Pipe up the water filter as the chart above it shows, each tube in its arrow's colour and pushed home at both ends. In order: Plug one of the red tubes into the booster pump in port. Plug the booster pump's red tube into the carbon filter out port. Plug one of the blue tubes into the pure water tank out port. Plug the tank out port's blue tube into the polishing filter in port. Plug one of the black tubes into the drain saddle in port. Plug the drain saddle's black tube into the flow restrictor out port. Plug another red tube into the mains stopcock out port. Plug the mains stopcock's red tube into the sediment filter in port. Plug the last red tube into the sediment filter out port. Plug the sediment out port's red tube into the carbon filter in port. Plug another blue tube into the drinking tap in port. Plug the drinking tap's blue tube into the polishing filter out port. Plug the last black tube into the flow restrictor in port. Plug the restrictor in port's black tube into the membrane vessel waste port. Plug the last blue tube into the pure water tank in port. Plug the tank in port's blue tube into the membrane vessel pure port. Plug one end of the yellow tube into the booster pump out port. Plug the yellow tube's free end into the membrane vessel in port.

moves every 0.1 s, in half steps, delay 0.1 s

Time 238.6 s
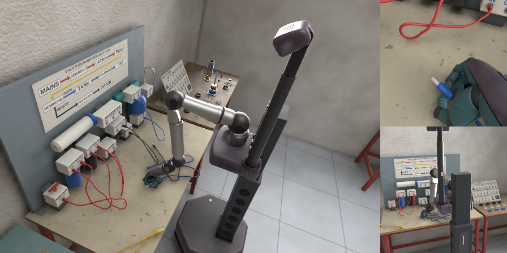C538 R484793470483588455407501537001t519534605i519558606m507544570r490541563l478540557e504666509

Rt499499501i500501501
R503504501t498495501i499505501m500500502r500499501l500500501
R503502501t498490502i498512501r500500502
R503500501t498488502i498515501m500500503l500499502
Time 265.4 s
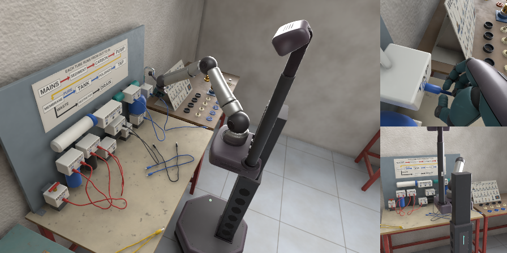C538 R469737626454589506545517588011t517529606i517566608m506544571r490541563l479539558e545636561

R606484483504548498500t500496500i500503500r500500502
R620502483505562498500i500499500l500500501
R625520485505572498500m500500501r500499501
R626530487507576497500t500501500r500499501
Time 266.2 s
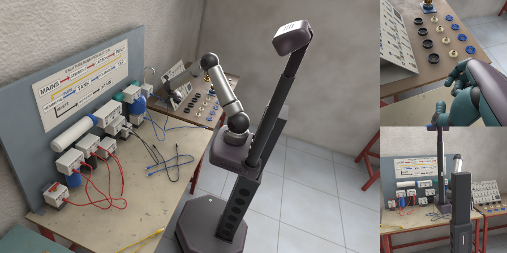C538 R505743624472588538591512540015t517525607i517569608m506544574r490540566l478539560e544631555

R620554494504580494500e481544522
R618556495503580492500
R618558495503580492500
R617562496503580492500
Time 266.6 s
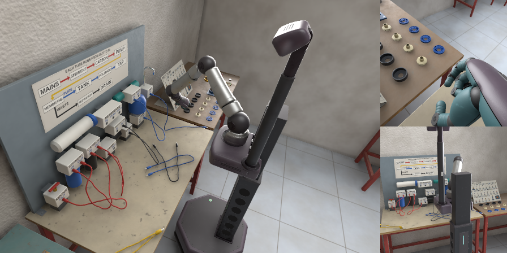C538 R524751623493588547600508499015t517525607i517569608m506544574r490540566l478539560e542638559

R615564496501580493500
R611566498501580493500
R611568498499580494500
R607572498499578494500
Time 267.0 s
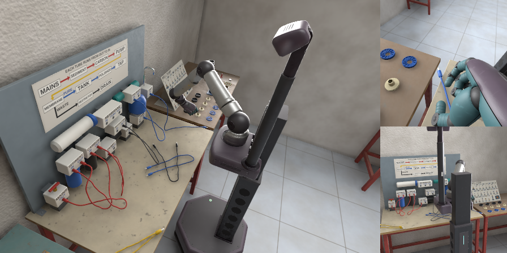C538 R542761623517587546591505459015t517525607i517569608m506544574r490540566l478539560e543648567

R602578498499578494500
R594580499497576493500e551606565
R574576499498564495500e553604559
R555564499498548496500e550588548
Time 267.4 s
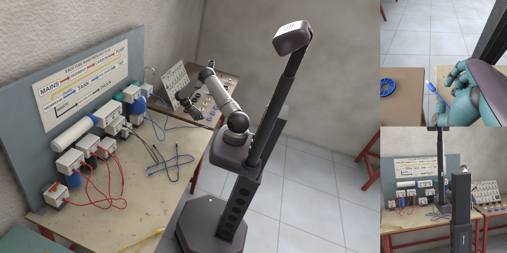C538 R557773623536587534568501426015t517525607i517569608m506544574r490540566l478539560e550663576

R532544499499530498500e536562530
hold
hold
hold
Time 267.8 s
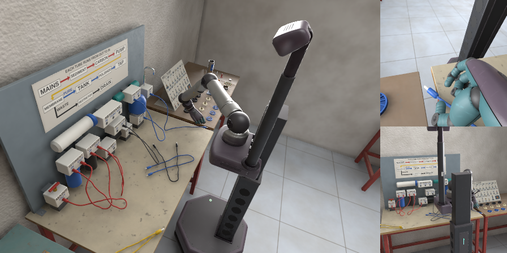C538 R561779623541587529558500418015t517525607i517569608m506544574r490540566l478539560e554671580

hold
hold
R523516498495490504500t500498500i500501500
R546534499492478510500
R553552500487470515500
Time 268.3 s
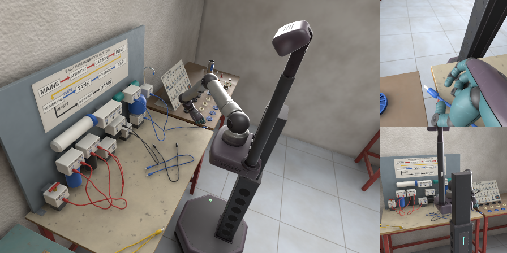C538 R563781623538588529560500420017t517524607i517569608m506544574r490540566l478539560e556671581

R546556499488466517500i500501500
R528554498491474513500
R514546496
R505536498
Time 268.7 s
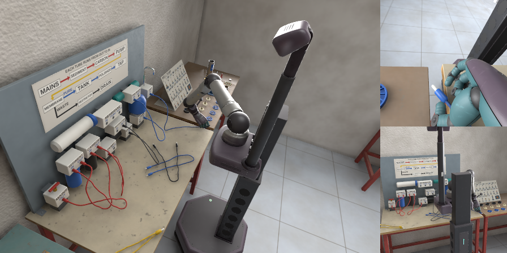C538 R569789623528592528571500430018t517524607i517570608m506544574r490540566l478539560e560672582

R502526499
R502516499
hold
hold
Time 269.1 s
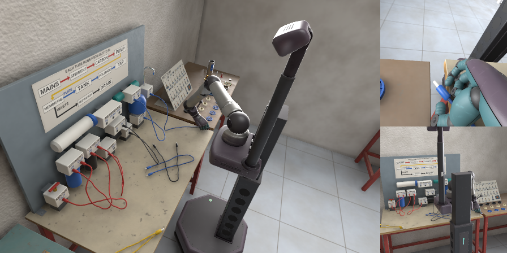C538 R569792623527592528572500431018t517524607i517570607m506544574r490540566l478539560e560675583

hold
R502504499t500505500i500496501
R503506501
R503508503i500496501
R502512504t500502500i500496501
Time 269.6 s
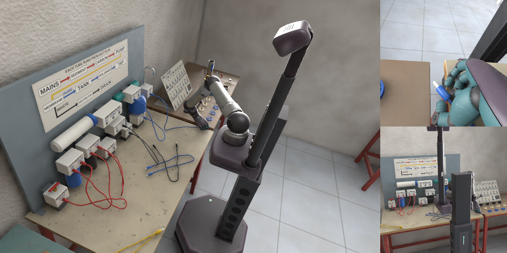C538 R569793623527592528572500431012t517528607i517567607m506544574r490540566l478539560e560675583

R502512504t500501500i500496501
Rt500497500i500496501
R502506499501498502500
Ri501496501
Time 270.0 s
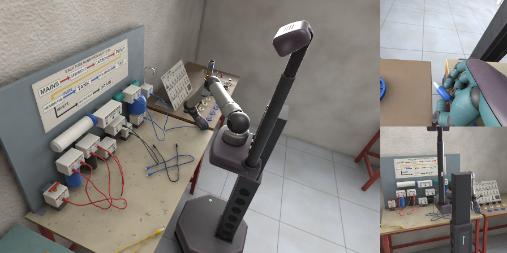C538 R569793623528592528572499431012t517527607i518564608m506544574r490540566l478539560e560676583

Ri501495500
R500508500501498502500
Ri500495500
R501508502501496502500i500495500
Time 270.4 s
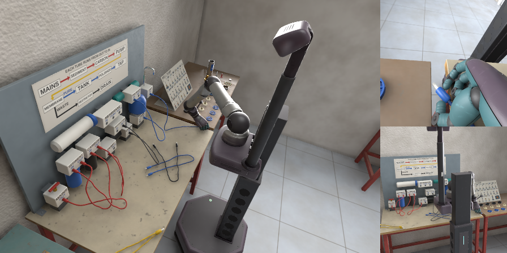C538 R569793623527592528573499431012t517526607i518562608m506544574r490540566l478539560e560676583

Ri500495500
Ri501494500
Rt501509497i502492495m500500499r500500499l501500499
Rt502521491i504481488m500500497r500500497l501501498
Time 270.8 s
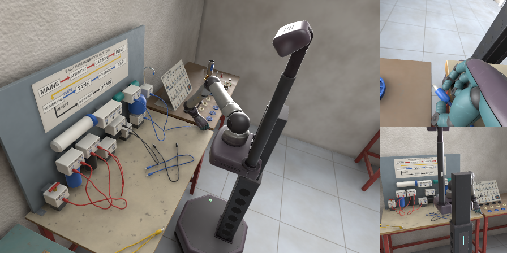C538 R569793623527592528574499432008t517527606i519558608m506544574r490540566l479539559e560676583

Rt504532482i506475479l501500497
Rt504527483i505479484m500500497r500500497
Rt504524485i505480485m500500497r500500497l500500497
Rt504525482i505478482m500500497r500500497l501500497
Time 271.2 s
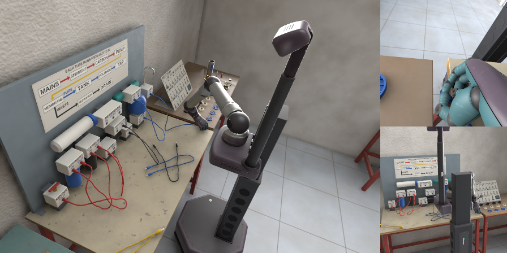C538 R569794624526592528574500432000t518540604i520551604m507544570r490540562l479539556e560676583

R501498497t504525480i506477480l500500498
R500492496t504521484i505481484
R498484496t501507495i501495495m500500502r500500502l500500502
R490476493502510499500t499491501i498511501m500500505l500501504
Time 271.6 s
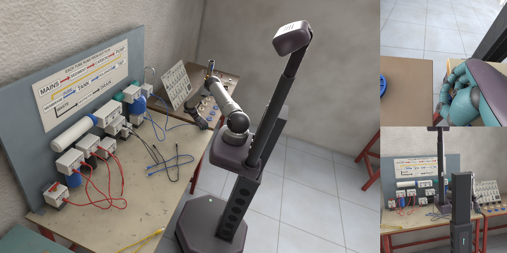C538 R569794624526592528574500432000t518541605i520551606m507544569r490540561l479539555e560676583

R478468490503522497500t499487502i498515502m500500505r500501504
R460464485505538496500r500501504l500500503
R440464479505548496500r500500502e494518501
R426470472505552496500r500500502e502534505
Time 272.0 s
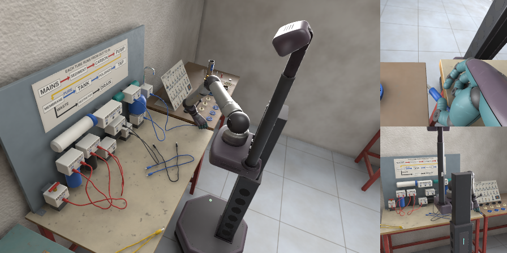C538 R565789622532591526563500422010t517529607i518565608m507544574r490541565l479539559e559675583

R419478471505554496500t500499500l500500501e504544505
R426484472502550495500
R437488476503542497500
R454494481501530497500e494534501
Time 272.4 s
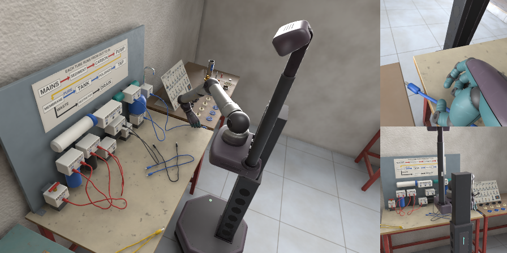C538 R553786618540590518540500408011t517528607i518566608m507544574r490541566l478539560e559681583

hold
hold
hold
hold
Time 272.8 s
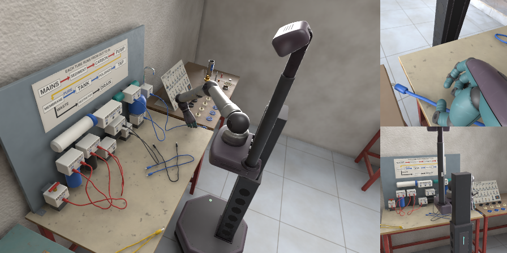C538 R550786616542590515533500406011t517528607i518566608m507544574r490541566l478539560e559684583

R497502508497504508500t500501500i500499500
R495508518495506518500e524524509
R493512523492508526500e536532512
R496516520493508527500e543530513
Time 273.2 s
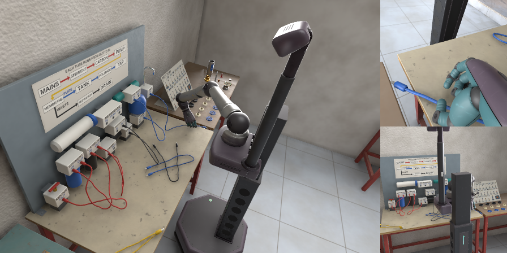C538 R549787618536592512531500405010t517529607i518565608m507544574r490541566l478539560e561686584

R497522512494506520500
R500528504
R500528500498502505500
R501524497
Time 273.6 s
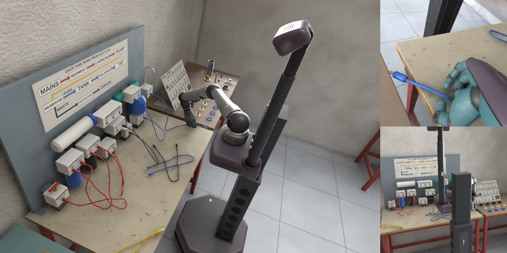C538 R548791620529595508528500404010t517529607i518565608m507544574r490541566l478539560e565691584

R501514497
hold
hold
R501502497
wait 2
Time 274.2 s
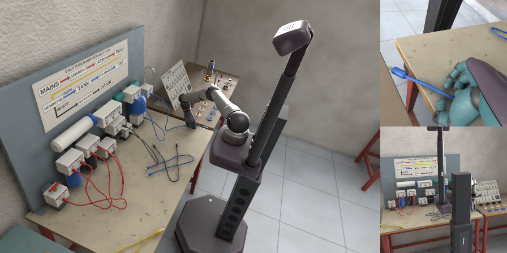C538 R548792620528596508528500404009t517529606i518565608m507544574r490541566l478539560e565693584

Rt500504500i500495500
hold
Ri501495500
Rt500503500i501495500
Ri501495500
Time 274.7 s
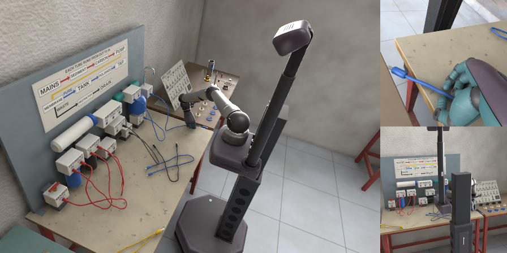C538 R548792620528596508528500404003t518533606i518559608m507544574r490541566l478539560e565693584

Ri500495500
Rt499502500i500495500
Rt499503500i500496500
Ri501496500
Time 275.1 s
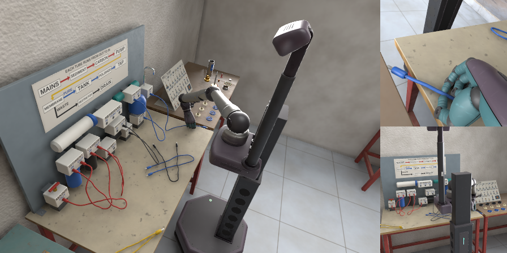C538 R548792620528596508528500404000t518535606i519554608m507544574r490541566l478539560e565693584

Rt500504500i501495499
Rt500504500
Rt500502499i500498499
Rt501505498i501495497m500500498r500500498l501500498
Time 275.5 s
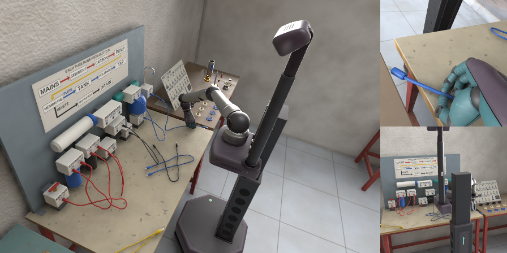C538 R548792620528596508528500404000t518536607i519553609m507544574r490541566l478539560e565693584

Rt501508496i502492495m500500497r500500497
Rl501500497
Ri500492495m500500497r500500497l501500497
Rm500500497r500500497
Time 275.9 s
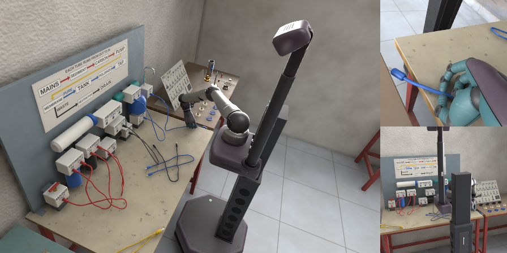C538 R548793620528596508528500404000t519536606i522553608m507544571r490540563l479539557e565693584

Rm500500497l500500498
Rm500500497r500500497l500500498
Rm500500497l500500498
Rm500500497r499500497l500501498
R501498497m500500497l500501498
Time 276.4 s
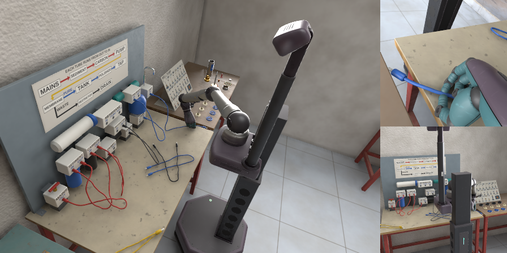C538 R548793620528596508528500404000t518536606i519553608m507544566r491540559l479539554e565693584

R500488496r500501498l500501498
R496474491m500501498
R486456480500496500500r500501499l500501499
R477444464500492500500t500505498i501494497r499501499l500501499
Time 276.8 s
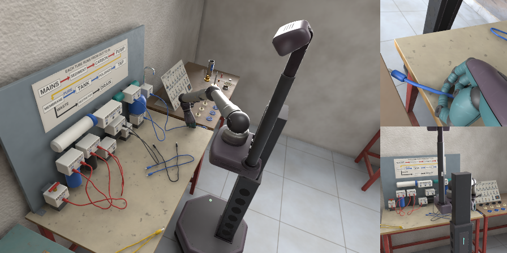C538 R548791619528596508528500404000t518536606i519553608m507544563r490541557l479541552e565690585

R465448448500486500500t500503499i501496498
R457460434500484500500m500500501r500501500
R452482423500482500500r500501501l500500501
R449500422500482500500m500500502
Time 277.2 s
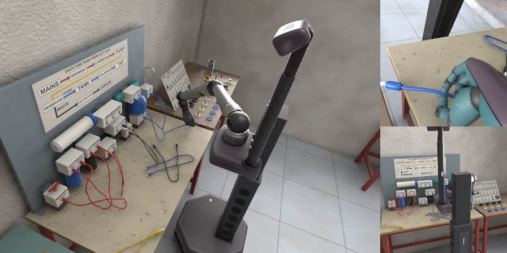C538 R543784612528596510534500406000t518536606i519553608m507545563r490542557l478542551e564679585

R451520421500484500500
R454534427500486500500
R462540440
R471538456498494501500
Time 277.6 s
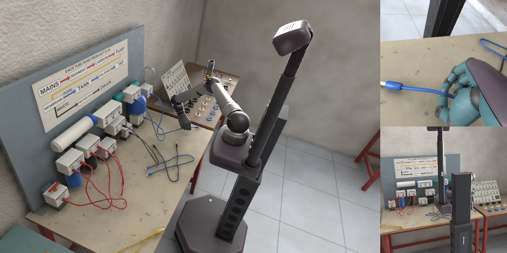C538 R535787601527596512542500409000t518536606i519553608m507545565r490542557l478542552e559679583

R483526472
hold
hold
hold
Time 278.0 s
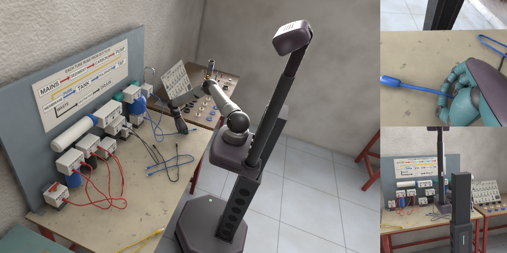C538 R532791597526596512544499410000t518536606i519553608m507545565r490542557l478542552e557681582

hold
hold
hold
hold
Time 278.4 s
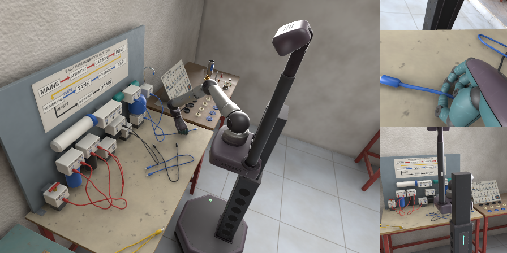C538 R532791597526596512544499410000t518536606i519553608m507545565r490542557l478542552e557681582

hold
R502500499502498499500l501499501
Rt500501499i500500499m500499502r500500502l501499502
Rt500496500i499507499m499499505r500500503l501498503
R502494499t500492502i498513500m499499508r500499505l500499506
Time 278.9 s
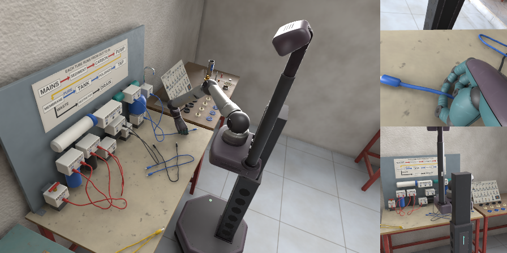C538 R532791597527596513544500410000t518535606i519555608m507544567r490542559l479540554e557681582

R503478503502498499500t500491501i498512500m500500507r500499503l500499505
R509456509502498495500m500500502r500500502
R519432527506492489500t500498499m500500502r500500502
R531418543510486482500l501500501
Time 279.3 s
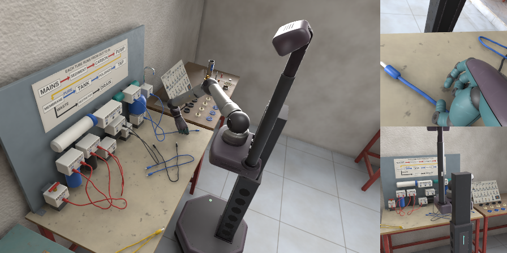C538 R533786598528595514546500411013t518527607i517567608m506544573r490542563l478539559e557678582

R543422562515478476500r500500502e481450487
R549438570518474472500r500499501
R542474560515478476500r500499501
R530504541511484482500r500499501
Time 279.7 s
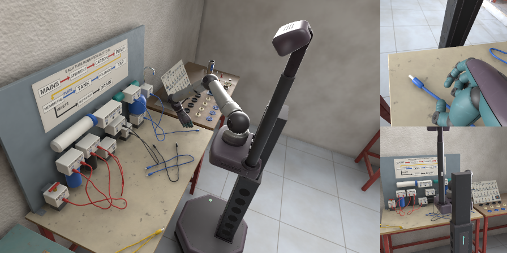C538 R540776608537589525556500417012t518528606i517567608m506543574r490541565l479539559e555672580

R517518523508490490500
hold
Rr500500501
hold
